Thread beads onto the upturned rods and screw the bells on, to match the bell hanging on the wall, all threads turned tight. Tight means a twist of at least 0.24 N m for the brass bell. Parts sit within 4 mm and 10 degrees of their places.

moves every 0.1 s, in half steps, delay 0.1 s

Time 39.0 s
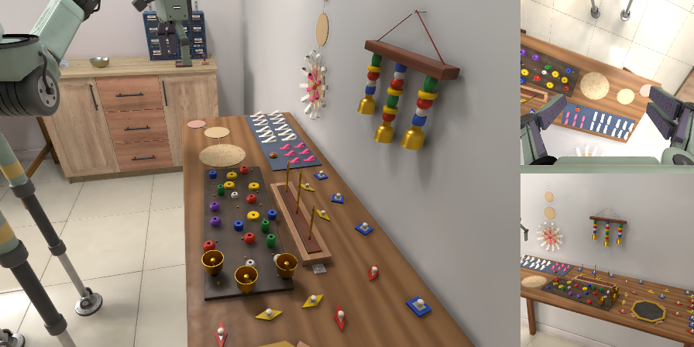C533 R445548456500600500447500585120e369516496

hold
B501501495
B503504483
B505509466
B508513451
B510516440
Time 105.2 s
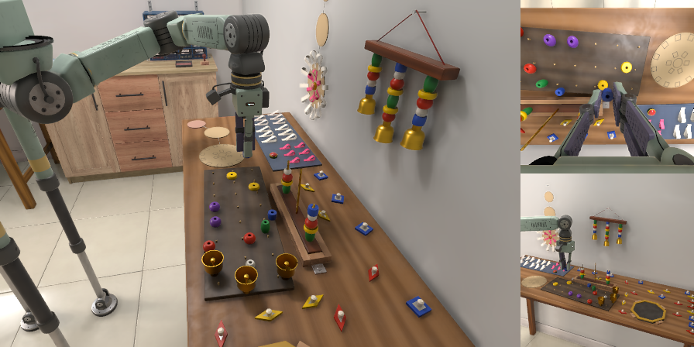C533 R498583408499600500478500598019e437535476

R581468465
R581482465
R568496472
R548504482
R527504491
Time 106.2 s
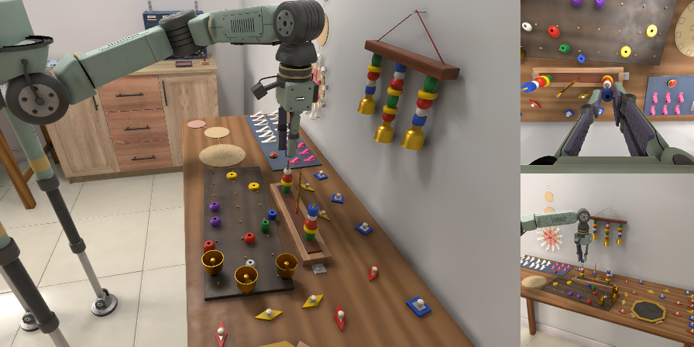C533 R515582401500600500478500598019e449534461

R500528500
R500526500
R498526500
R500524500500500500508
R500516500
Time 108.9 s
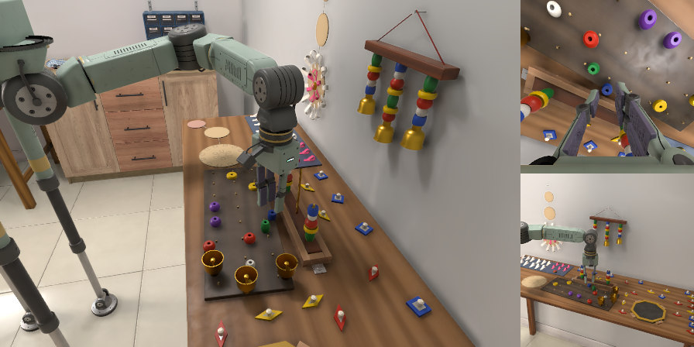C533 R506603382500600500435500576027e455541456

R500528500
R500528500
R500518500
R500508500
R500504500
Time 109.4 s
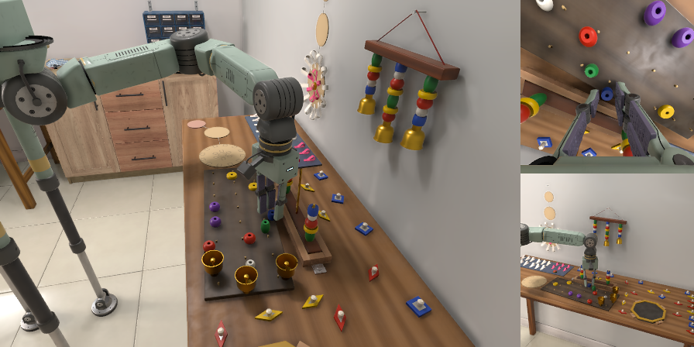C533 R506609382500600500435500576027e455543456

hold
R500500500498500500489
hold
hold
hold
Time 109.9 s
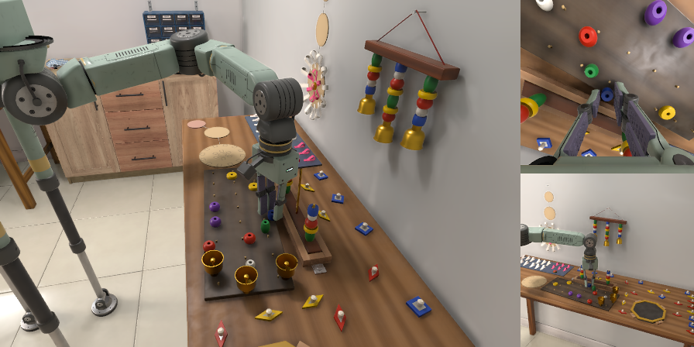C533 R506609382500600500435500576019e455544456

hold
hold
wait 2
R500470500
R500438498
R496412490500506500500
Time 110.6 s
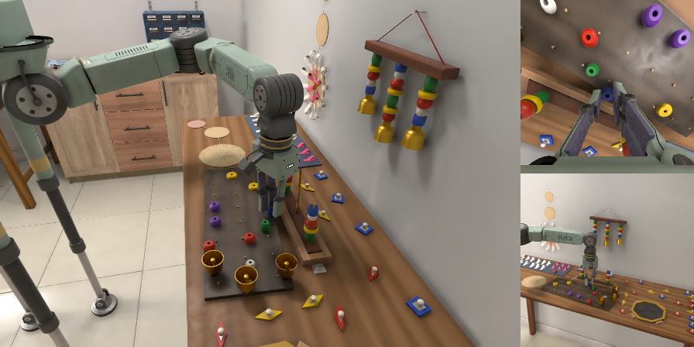C533 R506601381500600500435500576019e454541456

R497396484502514500500
R503390485502520500500
R512394490500522500500
R528416499500528500500
R540442507500532500500
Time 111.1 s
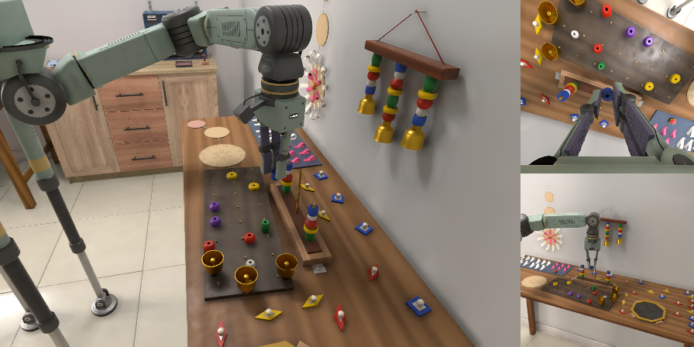C533 R510575379500600500453500588019e454529450

R546472510500536500500
R544494510500536500500
R538504510500530500500
R530504507502522500500
R515502503
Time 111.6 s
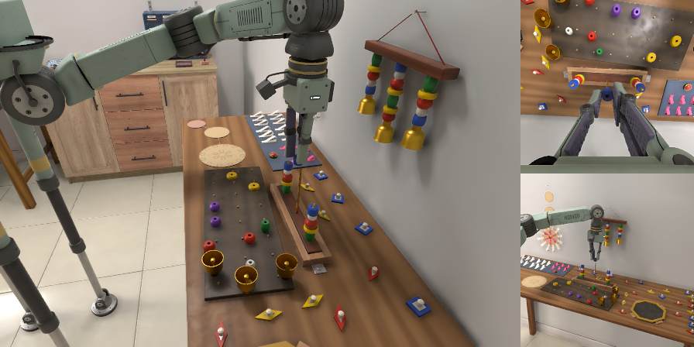C533 R519573381500600500476500597019e457531444

R504500501500504498500
hold
R500500500
R500502500
R500512500
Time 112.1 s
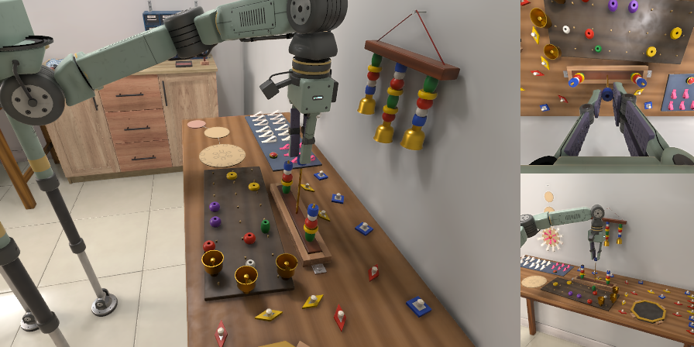C533 R520573381500600500478500598019e457531445

R500520500
R500522500
R500524500
R500536500
R500554500
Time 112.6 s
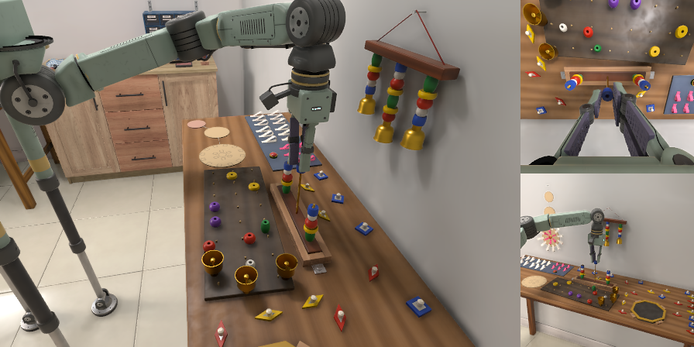C533 R520581381500600500478500598019e458534446

R500574502
R500586500
R500586500
R500576500
R500554500
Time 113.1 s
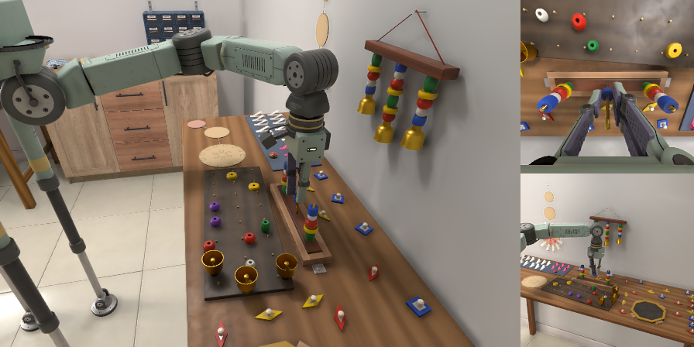C533 R520602381500600500478500598019e459544449

R500532500500500500510
R500512500
hold
hold
hold
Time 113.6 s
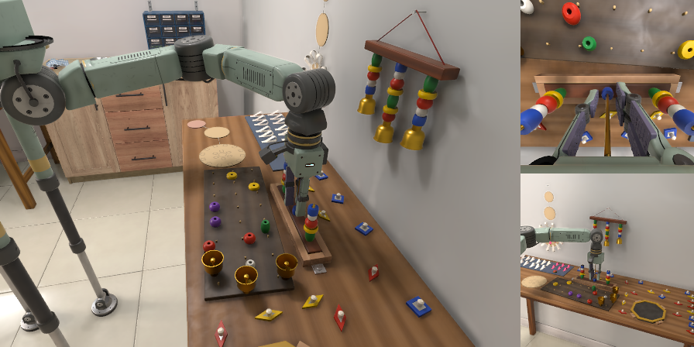C533 R520605381500600500478500598029e459546449

hold
R477492494
R451484488500500500496
R439478478500508500500
R442480470500516500500
R460486468500526502500
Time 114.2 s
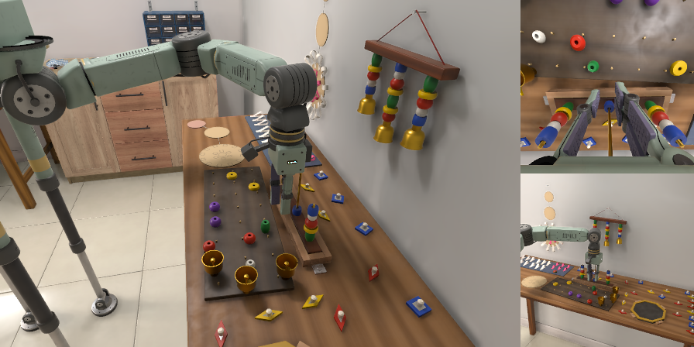C533 R507601376501600500486500599025e457543452

R474492470500532502500
R484496468500536502500
R488498466500536500500
R488498466500536500500
R486498466500538500500
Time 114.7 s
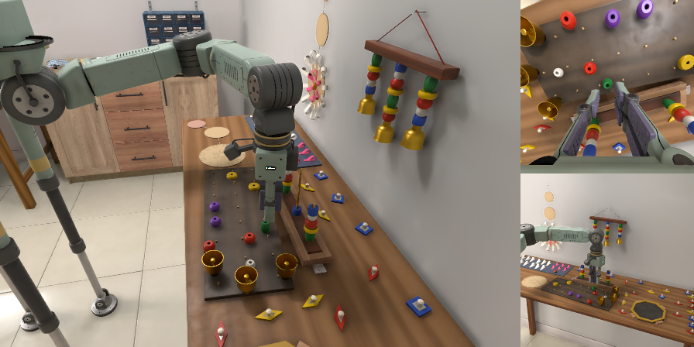C533 R503600368500600500518500598025e459543447

R486496466500538500500
R488496466500536500500
R488496466500536500500
R488498466500536500500
R488498466500536500500
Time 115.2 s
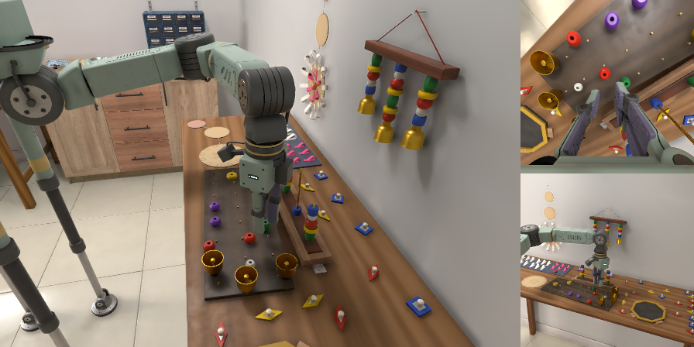C533 R500599360500600500547500588025e462543441

R486496466500536500500
R486496466500538500500
R486496466500538500500
R488498468500536500500
R489502470500532500500
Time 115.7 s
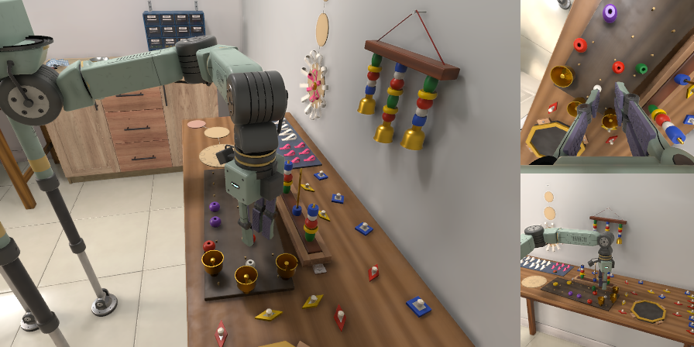C533 R496598350500600500576500565025e464544435

R490510475500524500500
R493518485500514500500
R497514494500508500500
R500506498
hold
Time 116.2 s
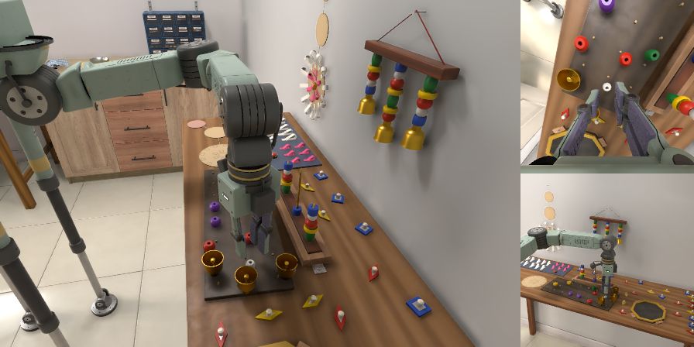C533 R495601347500600500582500557025e465545432

hold
R500516500
R500532500
R500542500
R500538500
R500528500
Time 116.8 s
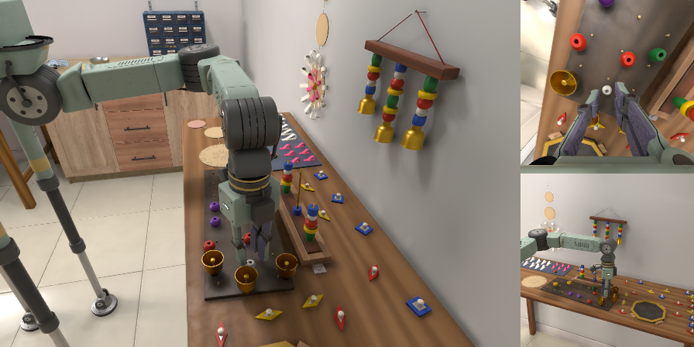C533 R495607347500600500582500557025e465549432

R500518500
R500510500
hold
hold
R500498500500500500489
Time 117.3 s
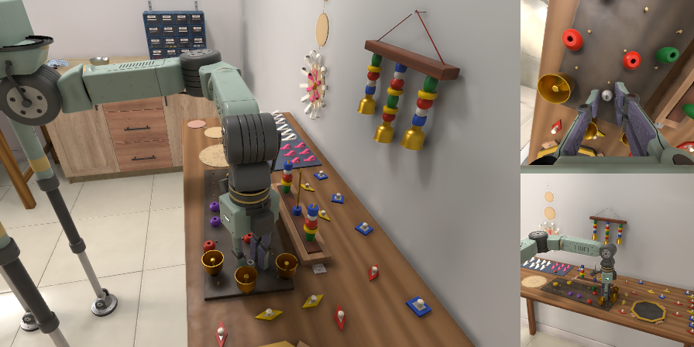C533 R495611347500600500582500557025e465550432

hold
hold
hold
hold
hold
R500474500
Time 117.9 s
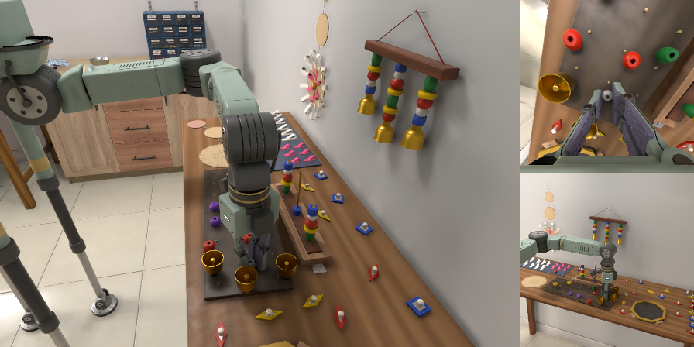C533 R495611347500600500582500557016e465550432

R502448500500498500500
R505430507500492500500
R511430518500486502500
R519442527500476500500
R522456531500468500500
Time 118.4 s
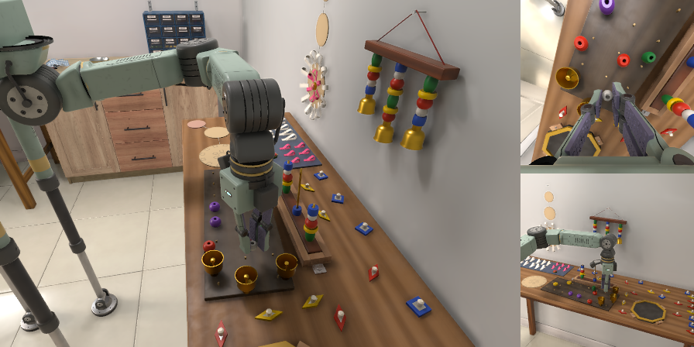C533 R497595350500600500576500565016e464542433

R524464534500464500500
R524466534500464500500
R525468536500464500500
R525468536500466500500
R527466538500464500500
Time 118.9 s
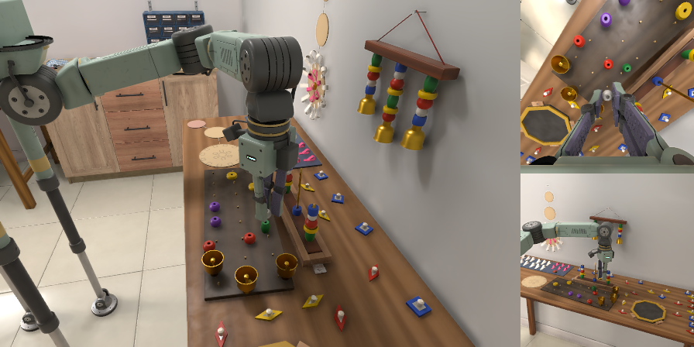C533 R503586358500600500553500585016e461537438

R527466538500464500500
R527466536500464500500
R524468534500464500500
R525472536500466500500
R527476538502466500500
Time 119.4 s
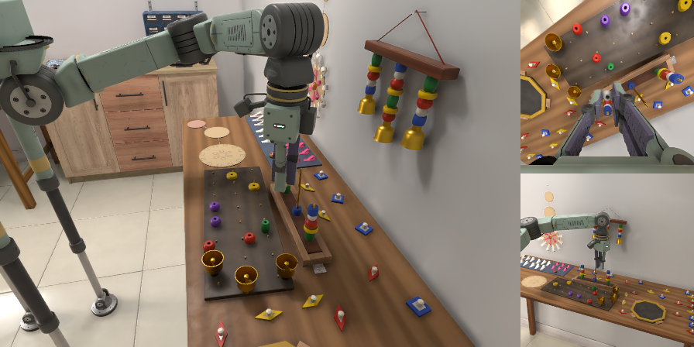C533 R511577369500600500520500598016e459532442

R527482538502464500500
R527490536500464500500
R525498536500464500500
R524502534500466500500
R519502527500472500500
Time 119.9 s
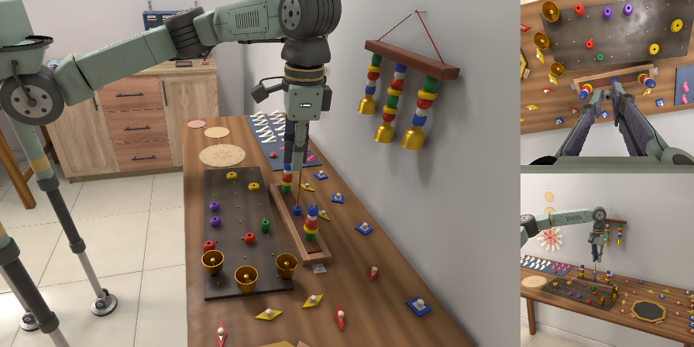C533 R518574379500600500487500599016e457530444

R514502520500480500500
R508502509500490498500
hold
R500500500
hold
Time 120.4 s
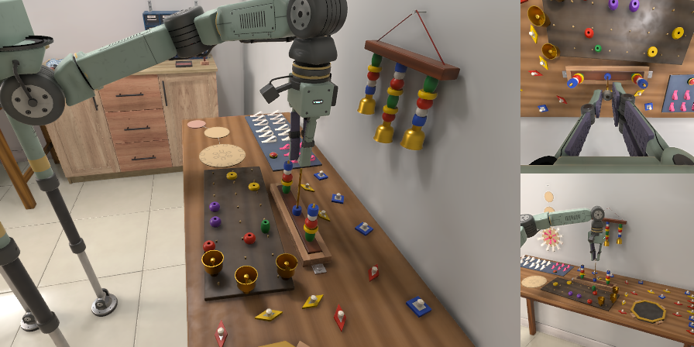C533 R520575381500600500478500597016e457530445

R500502500
R500510500
R500520500
R500522500
R500520500
R500530500
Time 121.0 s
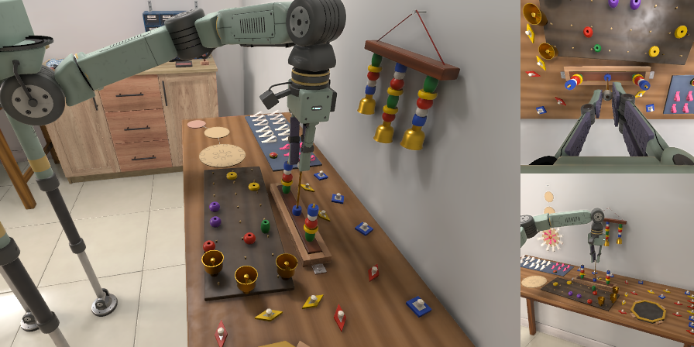C533 R520579381500600500478500598016e457532446

R500544500
R500564500
R498576500500500502500
R500578500
R500568500
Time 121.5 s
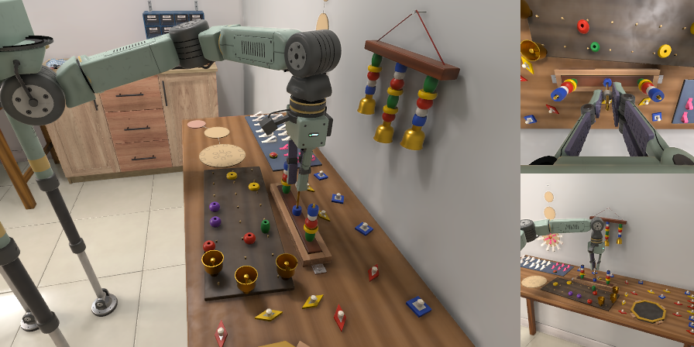C533 R520594382499600500478500597016e459540448

R500546500
R500528500500500498515
R500512500
hold
hold
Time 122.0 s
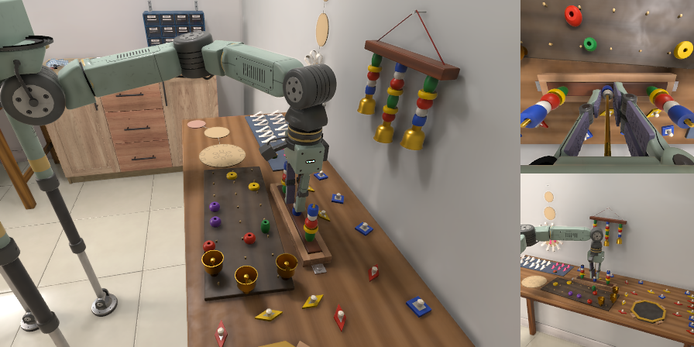C533 R520603382500600500478500598027e459544448

hold
hold
R477494496
R451488488
R427486478
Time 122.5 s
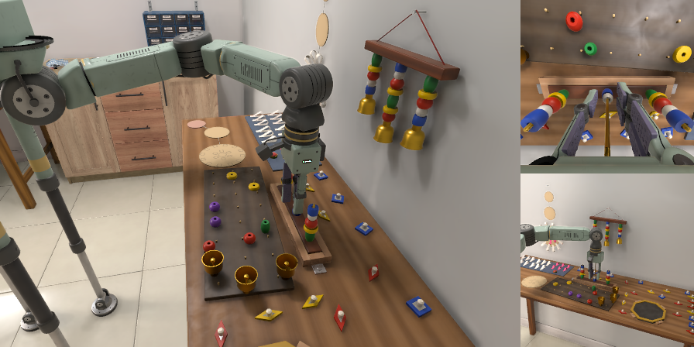C533 R513601380501600500478500598031e458543451

R417488468
R413492456
R413498446
R413502442
R415502442
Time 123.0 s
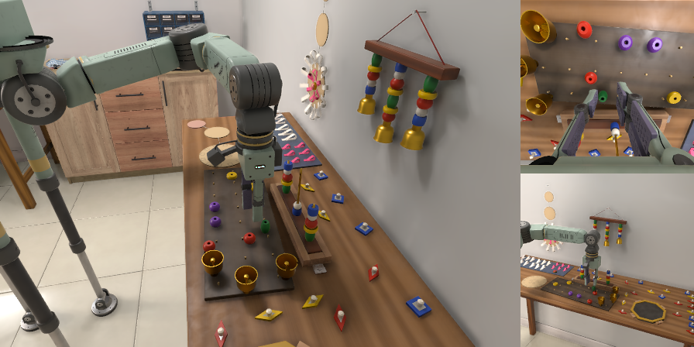C533 R490600367501600500478500598031e456540452

R417502445
R420504447
R445512463
R468520477
R486518490
